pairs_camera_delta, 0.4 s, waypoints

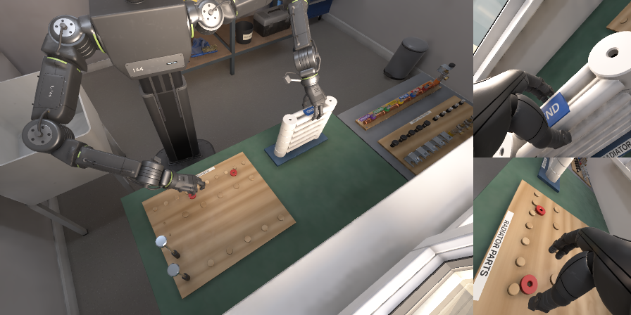R -174 116 861, -1 53 84, 98 -17 11, 65, tips 12 0 105, 20 78 105, 5 78 105, -8 33 56, -17 33 50. L 285 -176 889, 5 51 86, -52 -72 46, 46, tips 12 -10 105, 20 -69 105, 5 -69 105, -9 -36 47, -18 -35 43. Base. Camera 1642, 2 -54 -84

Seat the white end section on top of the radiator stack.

R: position x=+0 y=+0 z=+0 grip=-1 thumb thumb_x=+0 thumb_y=+0 thumb_z=+0 index index_x=+0 index_y=-2 index_z=+0 middle middle_x=+0 middle_y=-1 middle_z=+0 ring ring_x=+0 ring_y=+0 ring_z=+0 little little_x=+0 little_y=+0 little_z=+0 | L: position x=+0 y=+1 z=+1 grip=-15 thumb thumb_x=+2 thumb_y=-21 thumb_z=-4 index index_x=+0 index_y=+11 index_z=-1 middle middle_x=-1 middle_y=+12 middle_z=-3 ring ring_x=+0 ring_y=+1 ring_z=+0 little little_x=+0 little_y=+1 little_z=+1 | base forward=+0 left=+0 turn_left=+0.0
